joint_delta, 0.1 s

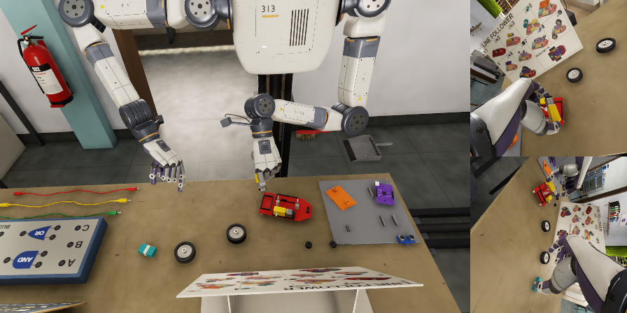R joints 27 94 -72 123 60 -9 -40, 378 -360 127, 44 -19 -88, 30 95 -6, 49, tips 15 3 124, 15 90 126, 6 44 74, -10 40 66, -21 39 60. L joints 16 1 -70 111 -22 -105 73, 353 -81 103, 1 -3 -100, -99 -15 -1, 39, tips 15 -10 125, 15 -83 126, 6 -45 63, -10 -43 56, -22 -41 51. Torso joints 836. Base. Camera 932 -108 771, -72 -5 -70, -1 100 -7

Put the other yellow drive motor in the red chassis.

R500499499499497500502499t500500500i500501500m500500500r500500499l500500499 L444529531541444514625485t501489499i501510500m500500500r500500500l501500500 B500500500
